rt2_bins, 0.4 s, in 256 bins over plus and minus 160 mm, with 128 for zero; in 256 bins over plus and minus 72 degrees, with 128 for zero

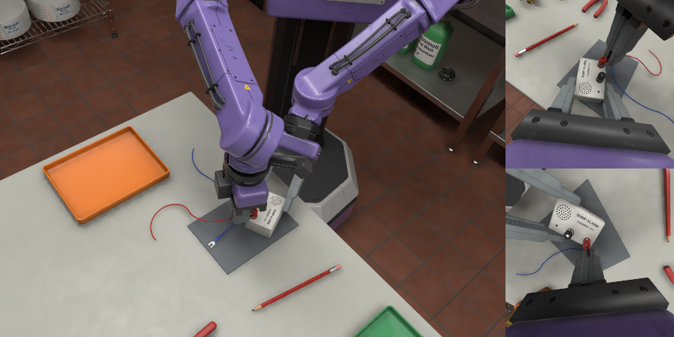R 661 -208 49, -2 -2 -100, 97 25 -2, 4. L 614 -149 30, 72 -33 -61, -42 -91 0, 49. Camera 1131 -243 758, -63 6 -78, 1 100 7

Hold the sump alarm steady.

0 127 129 129 128 128 128 254 128 128 128 128 128 128 159
